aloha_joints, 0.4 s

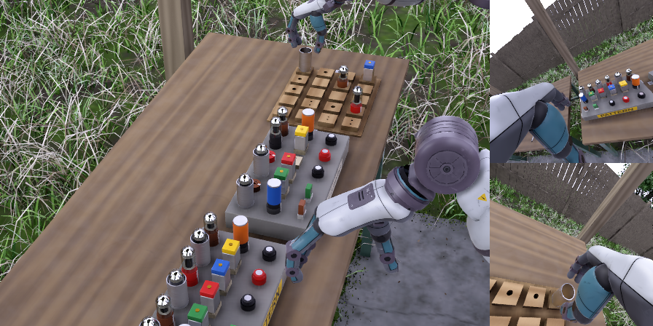R joints 144 78 -100 94 -117 76 -123, 762 -640 88, 0 0 -100, 78 -63 0, 55, tips 21 20 153, 34 95 154, 9 96 154. L joints 135 63 -62 84 77 -91 18, 799 496 308, 0 0 -100, -100 0 0, 119, tips 22 14 152, 30 -130 154, 6 -130 154. Torso joints 281. Base. Camera 935 1224 1062, 1 -79 -61, -100 0 -2
[2.360, 1.097, -1.091, 1.472, 1.353, -1.589, 0.320, 1.00, 0.022, 0.014, 0.152, 0.030, -0.130, 0.154, 0.006, -0.130, 0.154, 2.513, 1.362, -1.744, 1.649, -2.035, 1.328, -2.145, 0.46, 0.021, 0.020, 0.153, 0.034, 0.095, 0.154, 0.009, 0.096, 0.154, 0.281, 0.000, 0.000, 0.000]

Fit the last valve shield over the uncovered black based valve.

[2.360, 1.097, -1.091, 1.472, 1.353, -1.589, 0.320, 1.00, 0.022, 0.014, 0.152, 0.030, -0.130, 0.154, 0.006, -0.130, 0.154, 2.472, 1.365, -1.751, 1.655, -2.050, 1.292, -2.125, 0.23, 0.021, 0.035, 0.153, 0.034, 0.081, 0.154, 0.009, 0.081, 0.154, 0.281, 0.000, 0.000, 0.000]
